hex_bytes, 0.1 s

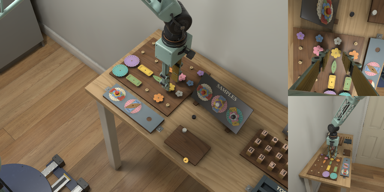R 97 1118 878, 0 100 0, -67 0 -74, 48. Base. Camera 1185, -1 81 58, 100 1 0

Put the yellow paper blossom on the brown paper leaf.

800801819800800800B9E800800800
